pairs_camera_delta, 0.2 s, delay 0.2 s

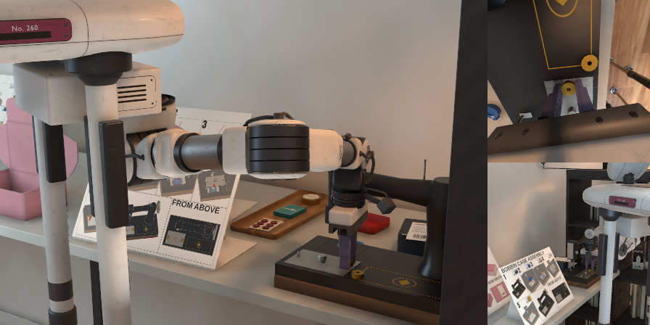R 211 198 1518, 1 97 26, -43 24 -87, 24. Base. Camera 1505, 0 -97 -26

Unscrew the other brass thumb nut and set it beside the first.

position x=+0 y=-1 z=+0 rotation rx=-0.7 ry=-39.6 rz=-10.5 grip=-23 | base forward=+0 left=+0 turn_left=+0.0
